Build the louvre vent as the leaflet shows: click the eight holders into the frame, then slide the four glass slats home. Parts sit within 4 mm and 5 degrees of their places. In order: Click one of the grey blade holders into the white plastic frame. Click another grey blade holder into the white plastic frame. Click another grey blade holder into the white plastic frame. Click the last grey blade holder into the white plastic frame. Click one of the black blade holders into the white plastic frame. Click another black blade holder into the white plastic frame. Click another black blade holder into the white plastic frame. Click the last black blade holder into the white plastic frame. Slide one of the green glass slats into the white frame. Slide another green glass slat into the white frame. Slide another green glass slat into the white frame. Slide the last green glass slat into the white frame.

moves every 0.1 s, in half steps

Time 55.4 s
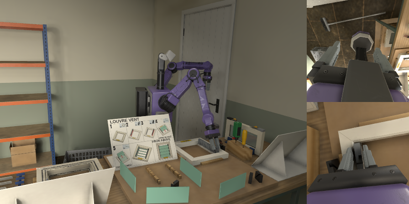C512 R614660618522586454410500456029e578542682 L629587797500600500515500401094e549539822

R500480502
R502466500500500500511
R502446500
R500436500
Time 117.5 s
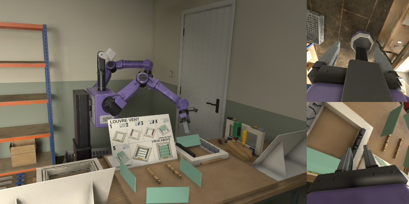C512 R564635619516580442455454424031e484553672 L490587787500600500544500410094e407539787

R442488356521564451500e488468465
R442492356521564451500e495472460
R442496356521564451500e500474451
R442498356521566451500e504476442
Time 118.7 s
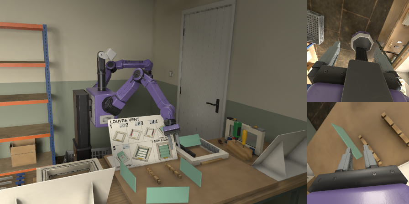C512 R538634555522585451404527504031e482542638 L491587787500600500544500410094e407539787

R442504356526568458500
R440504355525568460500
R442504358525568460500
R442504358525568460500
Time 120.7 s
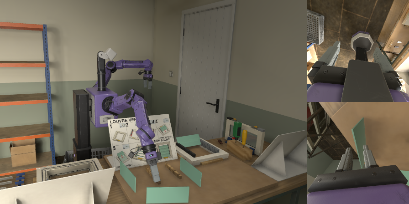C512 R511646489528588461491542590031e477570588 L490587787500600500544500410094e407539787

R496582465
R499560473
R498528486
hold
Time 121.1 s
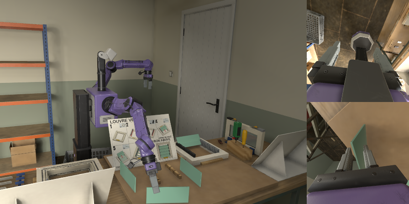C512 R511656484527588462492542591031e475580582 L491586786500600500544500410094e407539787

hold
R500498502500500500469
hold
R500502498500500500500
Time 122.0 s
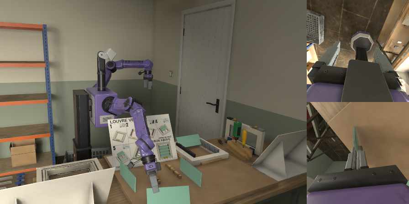C512 R511656484527588461492542590004e475580582 L491587787500600500544500410094e407539787

R504472503
R508442510498498500500
R526414535496496501500
R544400563493492505500
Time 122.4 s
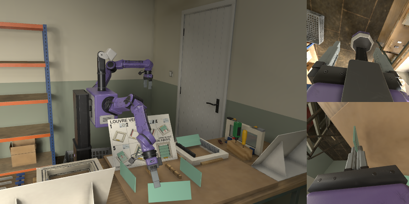C512 R513648486527588461491543590004e476576584 L491586786500600500544500410094e407539787

R560398588490488508500
R569402602490484510500e547414600
R573406606488480512500
R574410609487478514500
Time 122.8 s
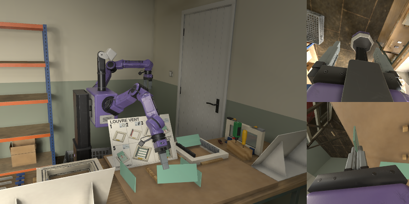C512 R523633501526587458481548586004e483562598 L491587787500600500544500410094e407539787

R575422615487474516500
R576434621486470520500
R577450627484464522500
R578462632481460525500e530476619
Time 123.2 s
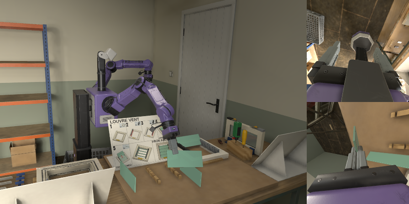C512 R535623519524586455463551578004e488554615 L491586787500600500544500410094e407539787

R576470635481456527500e526484620
R573474637480452531500e522492620
R571476638480450533500e514496616
R571476640480446535500e509500611
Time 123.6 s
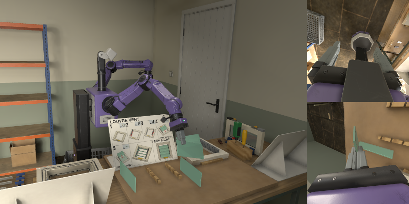C512 R546619539521585451437550560004e492552634 L491587787500600500544500410094e407539787

R568476642479442537500
R566476642477440541500
R562476643476436543500
R560476643476434544500
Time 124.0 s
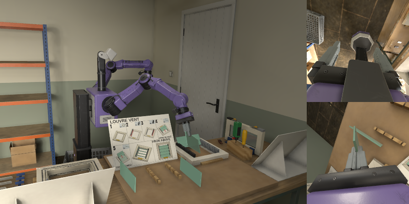C512 R557616561519583448413539530004e492552650 L491587787500600500544500410094e407539787

R558476642477430549500e487510583
R556478642477428551500
R554482642476426553500
R550488641476426555500
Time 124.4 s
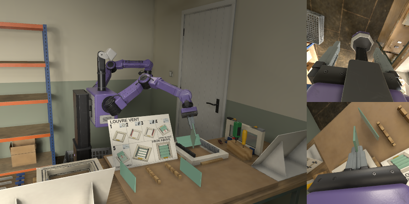C512 R566613583517581444402514490004e490554662 L491587787500600500544500410094e407539787

R545492636478426555500
R542496631478426555500
R538502629480426555500e493518537
R539510627480426557500
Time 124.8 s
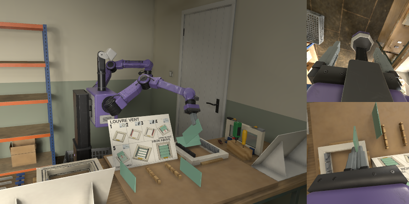C512 R572612600516580442411486456004e488556669 L491587787500600500544500410094e407539787

R535518624480428557500
R534524620480428557500
R530528617482428558500
R529530615481428560500
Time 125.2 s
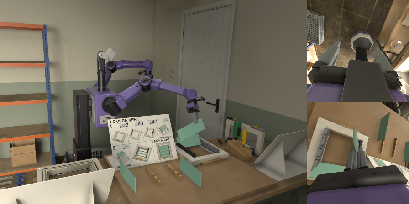C512 R578616621514578439448453429004e489560673 L491587787500600500544500410094e407539787

R527532614481428560500
R525538612481428560500
R523550610483428560500
R522564605483430560500
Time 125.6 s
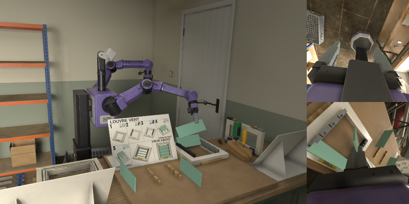C512 R582622639513576437496437423004e492565675 L491587787500600500544500410094e407539787

R518590593487440552500e530572511
R513610573488450545500e530582511
R509612550492466531500
R505594531497478520500
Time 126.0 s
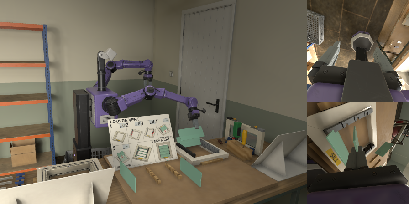C512 R584636649512575435528435430004e496577676 L491587787500600500544500410094e407539787

R502560514
hold
hold
hold
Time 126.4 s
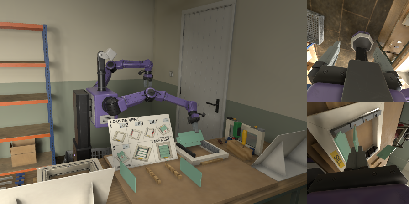C512 R585644651512576436534436431004e498581676 L491587787500600500544500410094e407539787

hold
hold
R500504498500498498500
R501508494501496496500
R503508492
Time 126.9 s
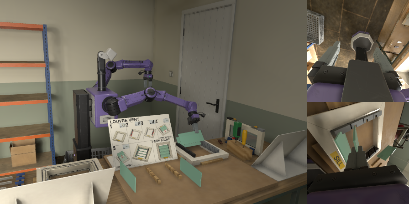C512 R585645651514576436534436431004e497580676 L491587787500600500544500410094e407539787

R501506492
R499504492
R495504493
R495504493
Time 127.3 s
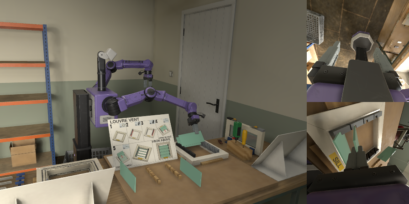C512 R585646650515576437534436431004e497580677 L491587787500600500544500410094e407539787

R499506494e504496490
R506516487498502502500
R514526480497504504500
R519536473497506506500
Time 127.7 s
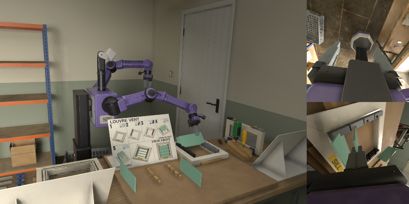C512 R586648648514576436534436431004e499581675 L490587787500600500544500410094e407539787

R519540471
R516532476
R509522483
R504510490
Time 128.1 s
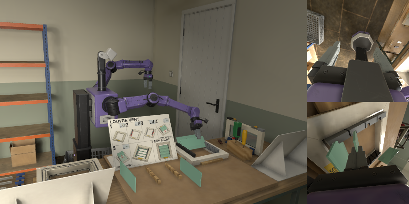C512 R589653644511575435534436431004e502588670 L491587787500600500544500410094e407539787

R501504496
hold
hold
hold
R500500498500500500517
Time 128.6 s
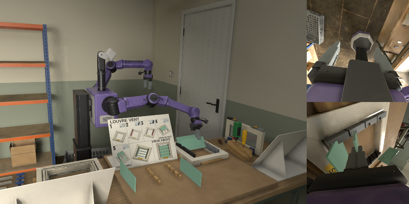C512 R589654644511575435534436431004e503589669 L490587787500600500544500410094e407539787

hold
hold
R500500500
R497496504
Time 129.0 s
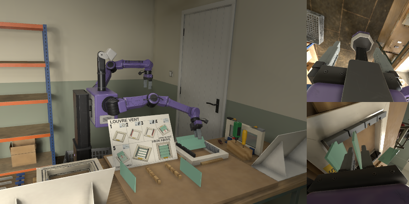C512 R589654644511575435534436431021e503589669 L491587787500600500544500410094e407539787

R491478515
R486454524
R481428505503508492500
R477416472506516487505
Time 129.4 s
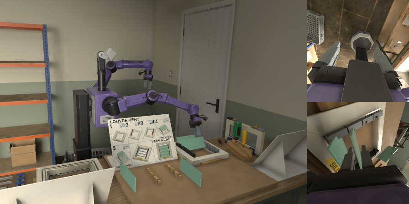C512 R587649646511575435533436431021e501585671 L491587787500600500544500410094e407539787

R474426426510524477500
R472446392513532472500
R472470369514536468500e480432484
R474484361516538466500
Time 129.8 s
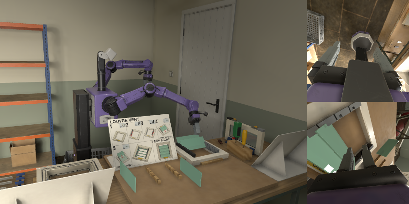C512 R583639630512578439511437423026e497571671 L490586787500600500544500410094e407539787

R474494359516538466500
R474496361516538466500
R472496361516540466500
R472496359516540468500
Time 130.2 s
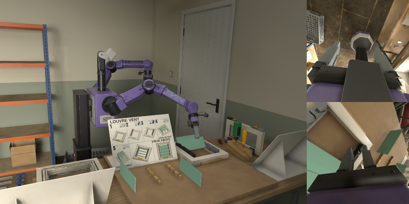C512 R579638609514581443483445418026e496564665 L491587787500600500544500410094e407539787

R474496359516540468500e506478440
R474498359518540469500e509482435
R474498361518540469500
R474498361518542469500
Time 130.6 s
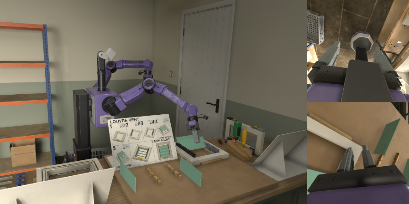C512 R575638587516583447458458420026e497561655 L491587787500600500544500410094e407539787

R472498361517542471500
R474496359517542471500
R474496359517542471500
R474498361517542473500
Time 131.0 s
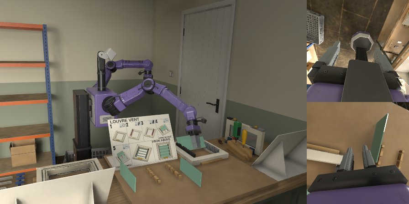C512 R571638568518585451437471428026e498559641 L491587787500600500544500410094e407539787

R474500361517542473500
R474504361519542473500e496522398
R474516359519542473500
R475528366519540475500
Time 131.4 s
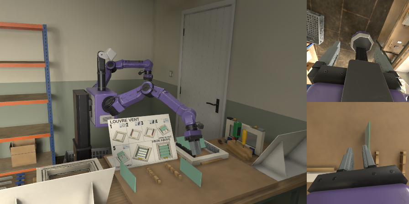C512 R567638547519587455419488442026e497562625 L491587787500600500544500410094e407539787

R478542393514532480500
R485548424509522485500
R493538460
R497522483501506496500
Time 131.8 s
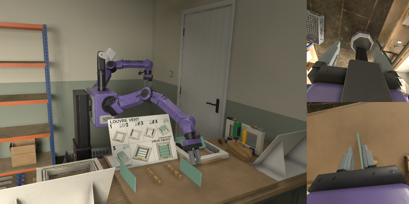C512 R564645532521588458411499454026e497569613 L491586787500600500544500410094e407539787

hold
hold
hold
hold
R498530498
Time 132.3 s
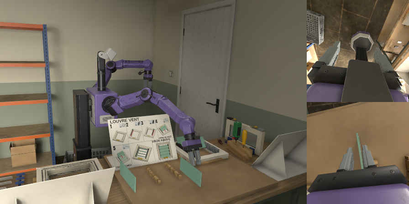C512 R564646532521588458411500455026e497570612 L491586787500600500544500410094e407539787

R495556495500502500500
R495562495
R497546495
hold
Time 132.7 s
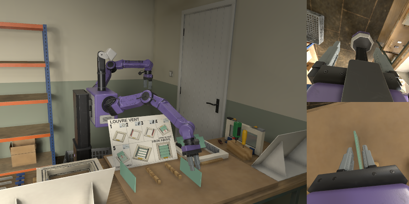C512 R563654531520588458410500456026e498574611 L491587787500600500544500410094e407539787

hold
hold
R498500502500500500474
hold
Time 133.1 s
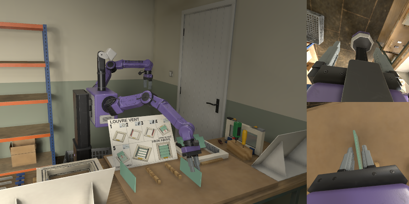C512 R563654531521588458410500456024e498574611 L490587787500600500544500410094e407539787

hold
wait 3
R499476504500502500500
R500450512500506498500
R503426543501520494500e504454558
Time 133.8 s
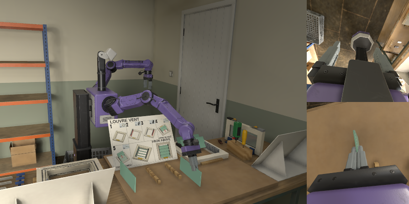C512 R563654531520588457410500456005e498573612 L491587787500600500544500410094e407539787

R505416578499536492500e510448593
R503416608498552487500e517454625
R504422625497560485500e514464639
R505434633495564483500e511478646
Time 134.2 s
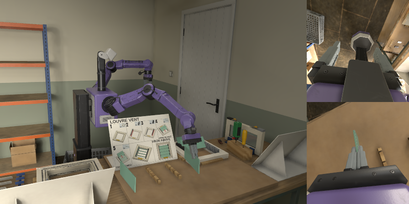C512 R564642542517587454404505473005e500565627 L490586787500600500544500410094e407539787

R504448637495566483500e507496645
R504466641493568481500
R503480645492570478500
R505492647488570476500
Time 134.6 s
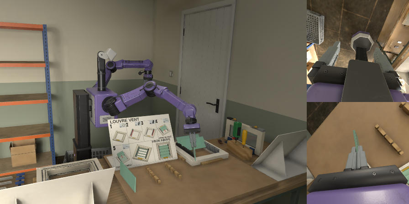C512 R565634563508584447401514507005e501565649 L491586787500600500544500410094e407539787

R504498649486568473500
R506500649484568473500
R504502649485566471500e482554600
R505500647483566469500e482556588
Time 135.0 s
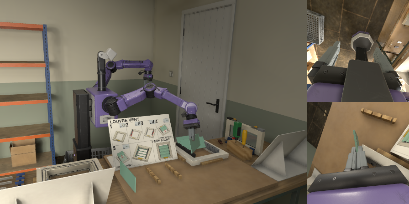C512 R566633588498579438415531543005e499572667 L491587787500600500544500410094e407539787

R505500647481564468500e480556578
R506500649480562466500
R505504647478562466500
R506522639477556468500
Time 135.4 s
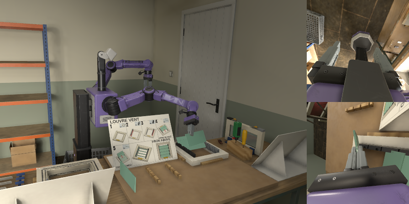C512 R567633610490573432441550563005e496580679 L491587787500600500544500410094e407539787

R504540625479550470500
R504556592484536477500
R502560559489524484500
R499546528
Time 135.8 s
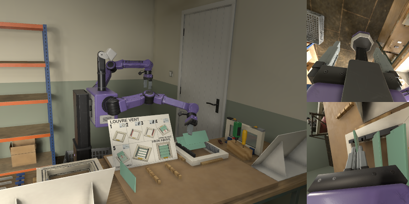C512 R568640627483568428463563568005e496588681 L491587787500600500544500410094e407539787

hold
hold
R500502502
hold
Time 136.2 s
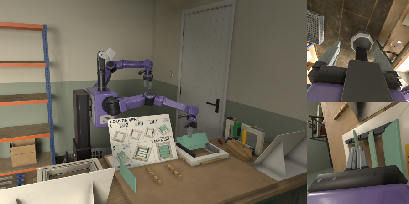C512 R568643628483567428466564569005e496589681 L491587787500600500544500410094e407539787

hold
R503508494501498496500
R504514490501496492500
R504516489501494492500
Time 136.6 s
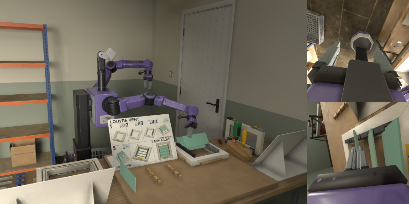C512 R568645627484568428466564569005e496590681 L491587787500600500544500410094e407539787

R502512490501496494500
R499506492
R495502493
R497502493
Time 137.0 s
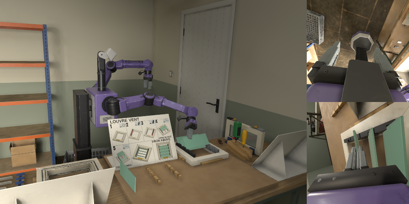C512 R568646626487568428466565568005e496590682 L491587787500600500544500410094e407539787

R499506494
R506514489500502502500
R513522484497504504500
R516530478497506504500
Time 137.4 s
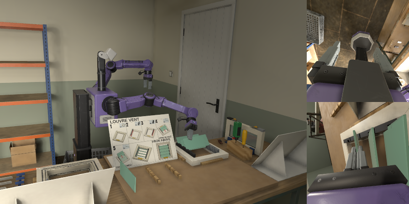C512 R569648625486568428466565568005e497591681 L490587787500600500544500410094e407539787

R519536475497506504500e528540458
R516530478
R511522484
hold
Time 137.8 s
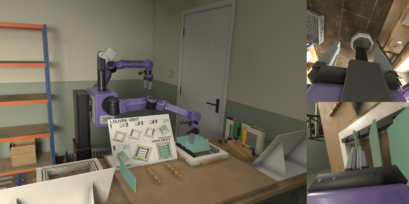C512 R572653621482567428466565569005e501596675 L491587787500600500544500410094e407539787

R501504496
hold
hold
hold
R500502498500500500516
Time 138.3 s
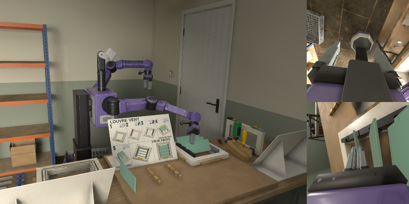C512 R572654621483567428467565568005e501597675 L490587787500600500544500410094e407539787

hold
hold
hold
R495488507
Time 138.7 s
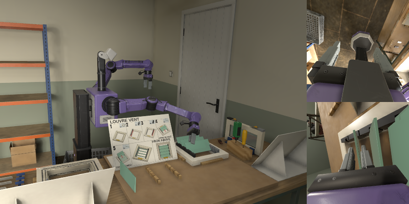C512 R572654621483567428467565568021e501597674 L491587787500600500544500410094e407539787

R488466522
R481440517502502498500
R479416494503506492500
R476416453509514485505
